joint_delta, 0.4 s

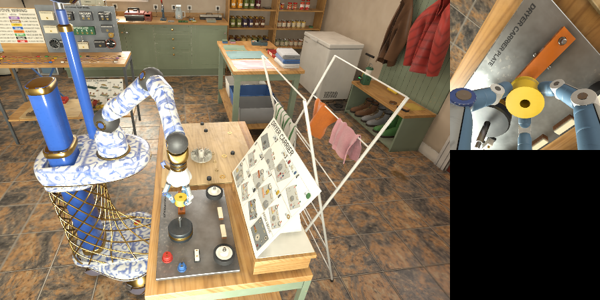R joints 19 44 -51 89 37 64 -87, 370 -404 86, 0 -1 -100, 99 15 -1, 39, tips 0 -27 145, 23 14 145, -24 14 145. Torso joints 527. Base. Camera 377 -1195 837, 16 81 -56, 98 -17 4

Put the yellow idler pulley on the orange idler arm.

R503506507506505487496485t500522490i472483483m529484483
